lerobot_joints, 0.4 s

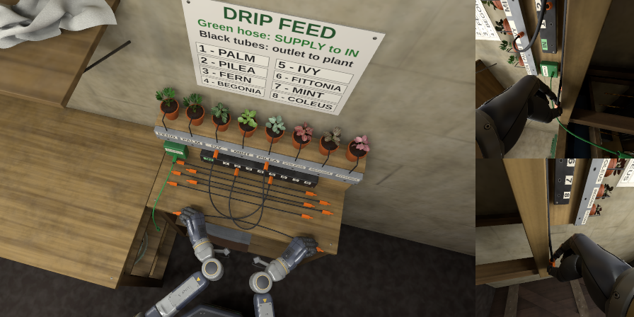R joints 12 10 -34 84 -77 -63 37, 552 -281 790, 27 -83 -49, 88 1 47, 3, tips 15 34 125, 16 60 126, 6 44 74, -10 40 66, -21 39 60. L joints 0 16 -38 78 -73 -78 40, 551 205 791, 26 83 -49, -88 0 -47, 3, tips 15 -34 125, 16 -60 126, 6 -44 75, -10 -40 66, -21 -39 60. Torso joints 497. Base. Camera 345 -47 1985, 36 9 -93, 25 -97 1
{"right_j1.pos": 12.3, "right_j2.pos": 9.6, "right_j3.pos": -33.7, "right_j4.pos": 84.1, "right_j5.pos": -76.6, "right_j6.pos": -63.1, "right_j7.pos": 36.7, "right_grip.pos": 3, "right_thumb_x.pos": 15.4, "right_thumb_y.pos": 34.2, "right_thumb_z.pos": 124.8, "right_index_x.pos": 15.9, "right_index_y.pos": 60.3, "right_index_z.pos": 125.8, "right_middle_x.pos": 6.4, "right_middle_y.pos": 43.8, "right_middle_z.pos": 74.2, "right_ring_x.pos": -9.8, "right_ring_y.pos": 40.1, "right_ring_z.pos": 66.0, "right_little_x.pos": -21.3, "right_little_y.pos": 38.9, "right_little_z.pos": 59.5, "left_j1.pos": 0.3, "left_j2.pos": 16.4, "left_j3.pos": -37.6, "left_j4.pos": 78.1, "left_j5.pos": -73.5, "left_j6.pos": -78.3, "left_j7.pos": 40.5, "left_grip.pos": 3, "left_thumb_x.pos": 15.1, "left_thumb_y.pos": -34.3, "left_thumb_z.pos": 125.0, "left_index_x.pos": 15.8, "left_index_y.pos": -60.0, "left_index_z.pos": 126.4, "left_middle_x.pos": 6.3, "left_middle_y.pos": -43.6, "left_middle_z.pos": 74.7, "left_ring_x.pos": -9.8, "left_ring_y.pos": -39.8, "left_ring_z.pos": 65.8, "left_little_x.pos": -21.3, "left_little_y.pos": -38.5, "left_little_z.pos": 59.9, "t1.pos": 497.3, "forward.pos": 0.0, "left.pos": 0.0, "turn_left.pos": 0.0}

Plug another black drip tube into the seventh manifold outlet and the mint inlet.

{"right_j1.pos": 12.3, "right_j2.pos": 9.7, "right_j3.pos": -33.7, "right_j4.pos": 84.0, "right_j5.pos": -76.6, "right_j6.pos": -63.2, "right_j7.pos": 36.7, "right_grip.pos": 0, "right_thumb_x.pos": 16.3, "right_thumb_y.pos": 48.4, "right_thumb_z.pos": 120.0, "right_index_x.pos": 18.4, "right_index_y.pos": 44.9, "right_index_z.pos": 120.8, "right_middle_x.pos": 6.4, "right_middle_y.pos": 43.8, "right_middle_z.pos": 71.2, "right_ring_x.pos": -9.8, "right_ring_y.pos": 40.1, "right_ring_z.pos": 63.0, "right_little_x.pos": -20.3, "right_little_y.pos": 38.9, "right_little_z.pos": 56.5, "left_j1.pos": 0.3, "left_j2.pos": 16.4, "left_j3.pos": -37.6, "left_j4.pos": 78.1, "left_j5.pos": -73.4, "left_j6.pos": -78.3, "left_j7.pos": 40.5, "left_grip.pos": 0, "left_thumb_x.pos": 16.1, "left_thumb_y.pos": -50.8, "left_thumb_z.pos": 118.6, "left_index_x.pos": 18.7, "left_index_y.pos": -41.0, "left_index_z.pos": 119.5, "left_middle_x.pos": 6.3, "left_middle_y.pos": -43.6, "left_middle_z.pos": 71.7, "left_ring_x.pos": -9.8, "left_ring_y.pos": -39.8, "left_ring_z.pos": 62.8, "left_little_x.pos": -20.3, "left_little_y.pos": -38.5, "left_little_z.pos": 56.9, "t1.pos": 497.3, "forward.pos": 0.1, "left.pos": 0.0, "turn_left.pos": 0.0}
